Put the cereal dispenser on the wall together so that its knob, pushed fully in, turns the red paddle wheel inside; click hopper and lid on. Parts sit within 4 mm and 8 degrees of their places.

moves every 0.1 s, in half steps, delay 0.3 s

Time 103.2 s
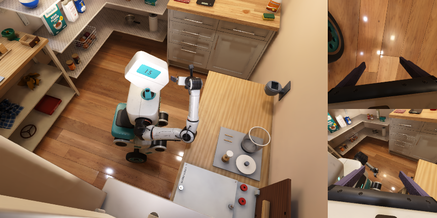C558 R532740452486568572598517503128e532754356 L480957536501599517508483598128e437831539

B500500427
B500500424
B500500422
B500500420
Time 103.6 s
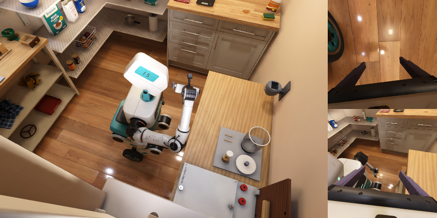C558 R533740438499568573597517485128e518754346 L497957530504599517526483595128e453831541

R499500498 B500500419
L501500497 B500500417
R500500500 B500500416
B500500416
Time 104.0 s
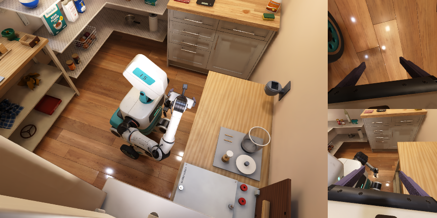C558 R531740420517568571591517462128e494754334 L518957518508599515548483586128e477831539

B500500416
B500500415
B500500415
B500500416
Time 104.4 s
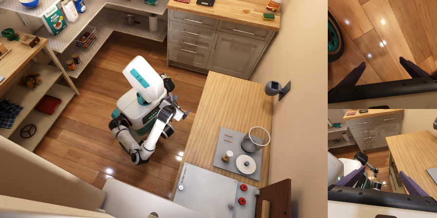C558 R524740402535568565578517440128e466754328 L536957500512599512568483571128e502832531

B500500417
B500500419
B500500420
B500500422
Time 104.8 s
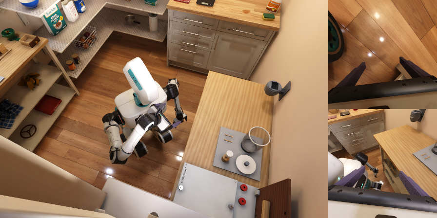C558 R512740387550568553560517422128e437754330 L550957478514599509584483551128e525832516

B500500424
B500500426
B500500429
B500500432
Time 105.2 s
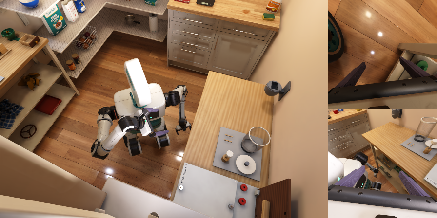C558 R497740375562568539539517409128e411754339 L556957454516599505594483529128e542832497

B500500435
B500500438
L502500502 B500500442
B500500447
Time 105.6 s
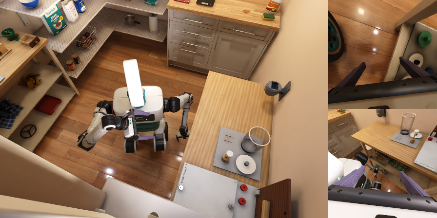C558 R481740367570568523515517403128e386754355 L557957430517599501598483505128e554832473

B500500451
B500500455
B500500459
R502500500 B500500464
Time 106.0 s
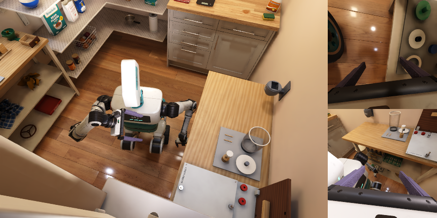C558 R468740365573568511498517402128e373754368 L554957413517599498598483487128e559831456

B500500468
B500500473
B500500478
B500500484
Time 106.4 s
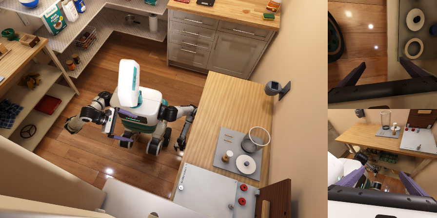C558 R459740364573568502486517402128e365754379 L550957401517599496595483476128e560831444

L500500502 B500500489
B500500494
hold
hold
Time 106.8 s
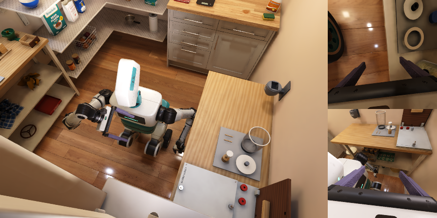C558 R454740364573568497480517403128e363754383 L548957396516599495594483470128e560831440

E501500
E515507
E542520
E576536
E606551
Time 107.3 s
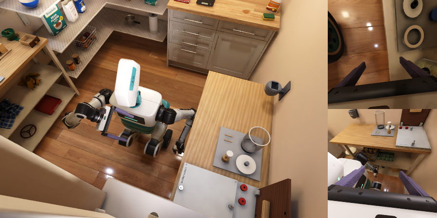C558 R454740364573568497479517404128e362754384 L548957395516599495594483469128e560831439

E625560
E630563
E620558
E596546
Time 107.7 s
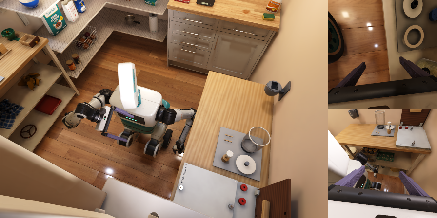C558 R454740364573568497479517404128e362754384 L548957395516599495594483469128e560831439

E561529
hold
hold
hold
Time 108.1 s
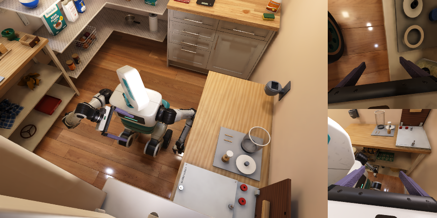C558 R454740364573568497479517404128e362754384 L548957395516599495594483469128e560831439

hold
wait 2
L513512497498500493500
L528524495495502488500
L539526494493502484500
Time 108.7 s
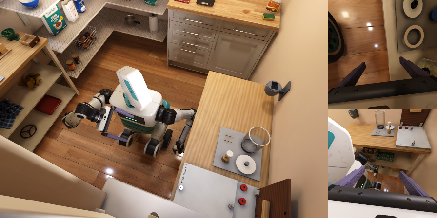C558 R454740364573568497479517404128e362754384 L548957395516599495594483469128e560831439

L546524494494502479500
L545522496492502478500
L547520497491500477500
L547518497491500477500
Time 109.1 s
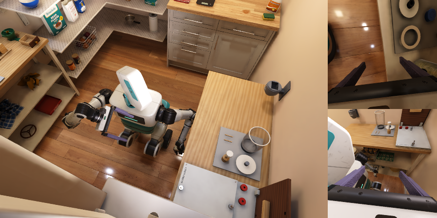C558 R454740364573568497479517404128e362754384 L553961394524597491592474469128e556835439

L542518496492502478500
L532518496494502482500
L519518495496502489500
L508512499499500494500
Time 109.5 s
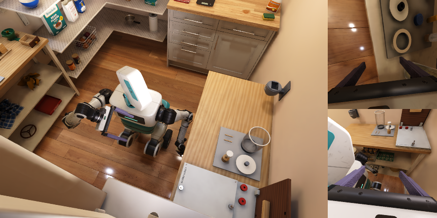C558 R454740364573568497479517404128e362754384 L565966393542589485584455470128e546842440

L503504500500500497500
hold
L500500500
hold
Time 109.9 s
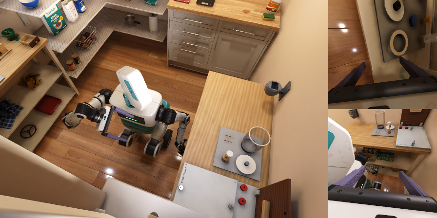C558 R454740364573568497479517404128e362754384 L568969393548586483581449471128e543844438

hold
hold
hold
L503500500
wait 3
L509504492498500493500
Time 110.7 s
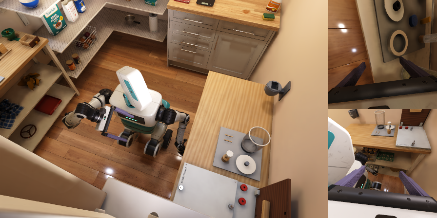C558 R454740364573568497479517404128e362754384 L569969393549586482580448471128e543844438

L518508484495500488500
L521510484494500485500
L524510486494500485500
L523512488494498485500
L522512490494500485500
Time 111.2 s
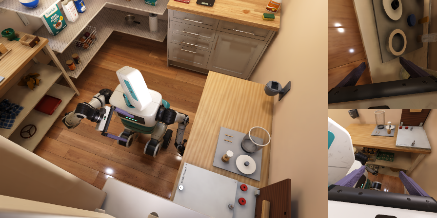C558 R454740364573568497479517404128e362754384 L571970391552583481578444472128e541846436

L518508491496500489500
L516506493498500490500
L515508494496500492500
L514508496498500493500
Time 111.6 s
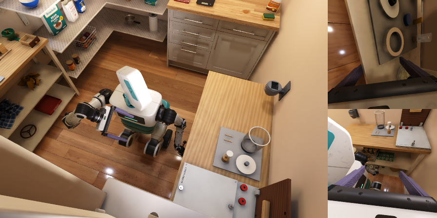C558 R454740364573568497479517404128e362754384 L576973388563575477570433475128e535852427

L514506496498500493500
L515506494498500493500
L515506494498500493500
L512504495498500493500
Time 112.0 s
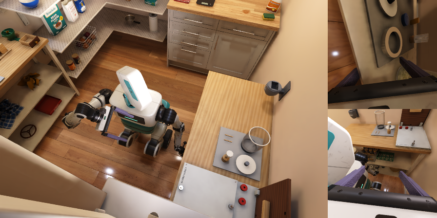C558 R454740364573568497479517404128e362754384 L579974387566571476566429476128e532854422

L507502498
L503500500
hold
hold
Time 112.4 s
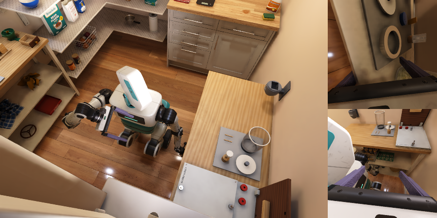C558 R454740364573568497479517404128e362754384 L583976386570566474562425477128e528857413

L501502498
L501504496498498499500
L501504493
L497502487e483504467
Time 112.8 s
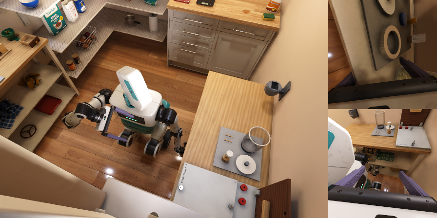C558 R454740364573568497479517404128e362754384 L583976386570566474562425477128e528857412

L490500471e493500484
L478502455502500501500e499500492
L470504467503500505500e516498531
L474494484504500508500e532492574
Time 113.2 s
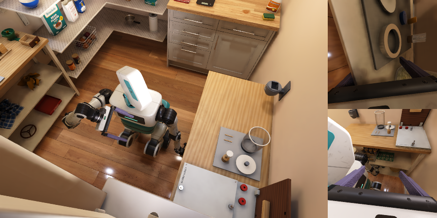C558 R454740364573568497479517404128e362754384 L583976383571566474562425478128e524858404

L481484495504500508500e532488577
L475484495504500511500e525486563
L459482499506500518500e524482567
L446478502506500524500
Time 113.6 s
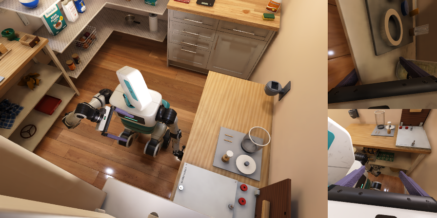C558 R454740364573568497479517404128e362754384 L577976377568569476565428477128e528856415

L449476505508502525500
L456476505506502524500
L462476499502502523500
L458478488498502522500
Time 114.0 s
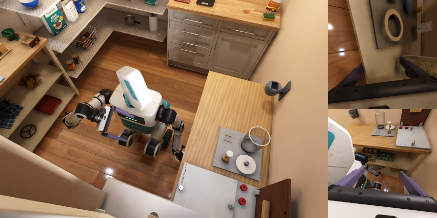C558 R454740364573568497480517404128e362754384 L569972377559578480574437474128e532853426

L442480470490504528500
L427480457483506533500
L420478452480506536500
L419476450480506536500
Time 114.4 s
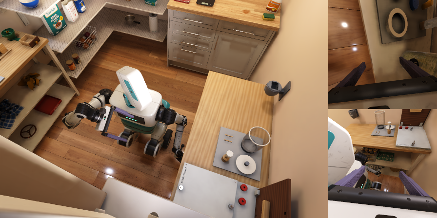C558 R454740364573568497480517404128e362754384 L559967377544588481583452472128e538848435

L425472453482506534500
L431474461484506531500
L451480472488506524500
L467486480492504516500
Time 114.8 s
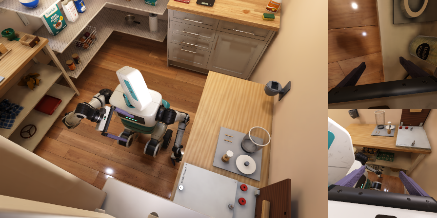C558 R454740364573568497479517404128e362754384 L543962367519592467592471473128e543844438

L484492492495502509500
hold
hold
L501500498500496500500
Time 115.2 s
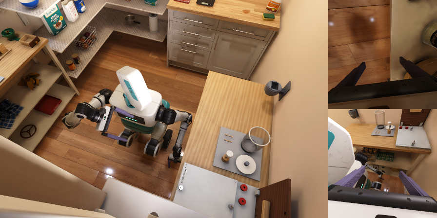C558 R454740364573568497479517404128e362754384 L530957360500591458595487472128e549841437

L506500490500486500500
L514498480502472501500
L524502484504454501500
L530506489504442501500
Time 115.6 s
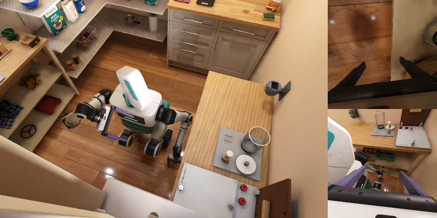C558 R454740364573568497479517404128e362754384 L531956360501590457596487474128e547842438

L531512497504438501500
L528514500503438503500e430528491
L520516507503438503500e443524481
L514518509504438501500e463522472
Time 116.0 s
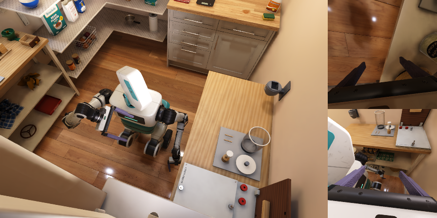C558 R454740364573568497479517404128e362754384 L535957356512591461599489504128e538846439

L507520511504438501500e481518463
L501522514504438501500e492516460
L496524517504438501500e495514456
L490526521503438503500e489514457
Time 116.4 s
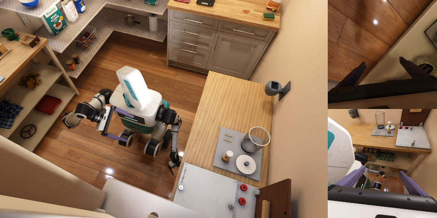C558 R454740364573568497479517404128e362754384 L540961358528593475583490554128e525853433

L484526523505438504500e488512456
L475528524505438504500e484514453
L469534518503440503500e482512446
L460542513503446503500e480510436
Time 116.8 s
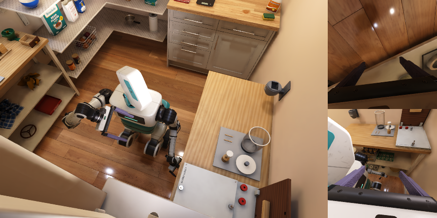C558 R454740364573568497479517404128e362754384 L539966361534594491554489583128e523855425

L465550495503466503500e475508421
L473558480502484501500e466504409
L481550482
L489538491
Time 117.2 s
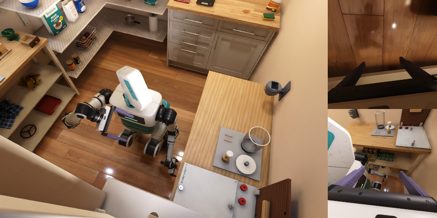C558 R454740364573568497479517404128e362754384 L532974365532594508513487598128e519858413

L498520499
hold
hold
hold
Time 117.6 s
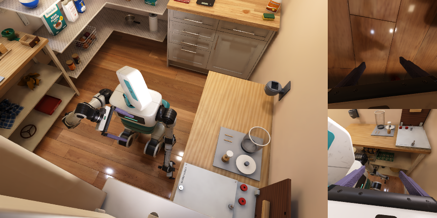C558 R454740364573568497479517404128e362754384 L528984362531594511506486599128e513858395

B496500500
B484500500
L500500500 B468500500
B455500500
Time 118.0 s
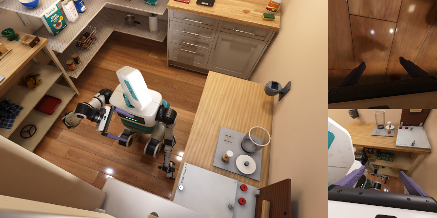C558 R454740364573568497479517404128e362754384 L528985362531594511506486599128e513858394

B449500500
B450500500
B458500500
B471500500
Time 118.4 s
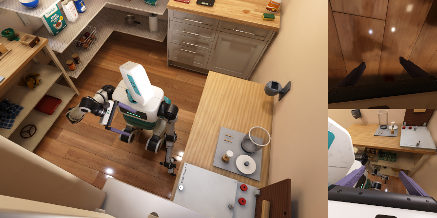C558 R458740375573568497480518404128e366754396 L532985374531594511506486599128e517858405

B487500500
hold
hold
hold
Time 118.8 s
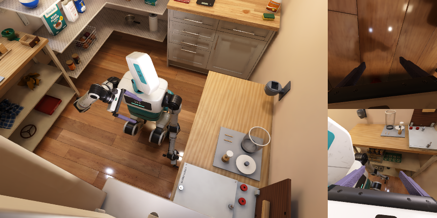C558 R465740393573568496479517404128e373754413 L539985391531594511506486599128e523858423

hold
hold
L485490477497498503460
L470478452495494506460
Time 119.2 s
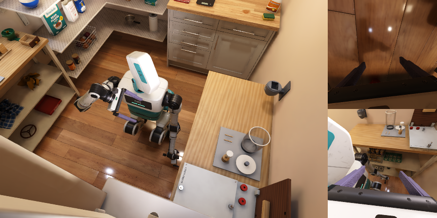C558 R464740393573568497479517404128e373754413 L539985391531594511506486599128e523858424

L455466429494492510460
L445454413493492512500e503498484
L440444403490494515460e503496484
L439438405490496515460e494496485
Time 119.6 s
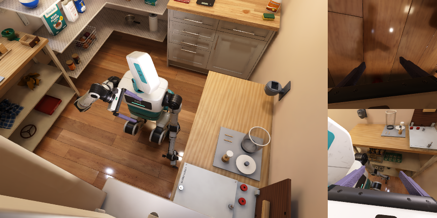C558 R464740393573568497479517404128e373754413 L536983386529595510504488599128e523858423

L441434406489496517500
L442428407487498515500
L445424410487500515500
L445420413487502515500
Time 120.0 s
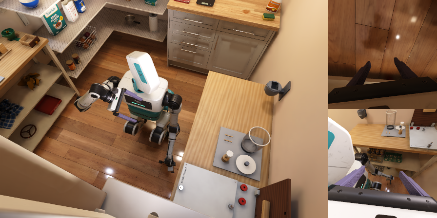C558 R465740394573568497480517404128e373754414 L523971366518598504500495600088e522857420

L448414415486502514500
L450410419484502513500
L453406422484504513500e501494480
L456404424483504511500e508494478
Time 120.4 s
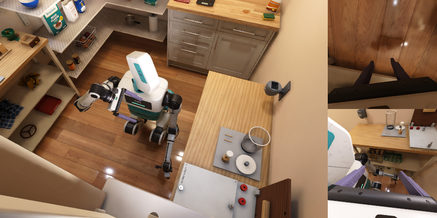C558 R465740393573568497480517404128e373754414 L511954346506600495500505600062e520856417

L458400428481504510500e502494478
L460396433481506510500
L463392435481506510500
L465388439479504509500
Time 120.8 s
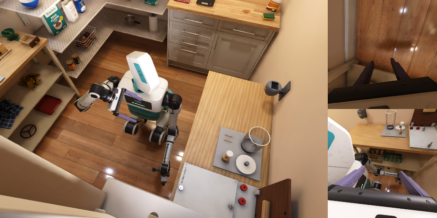C558 R465740393573568497480517404128e373754414 L499930326495598480502520598062e519855412

L468386445478504508500
L473384448479504506500
L476380451478504505500
L478378455475504505500e498488475
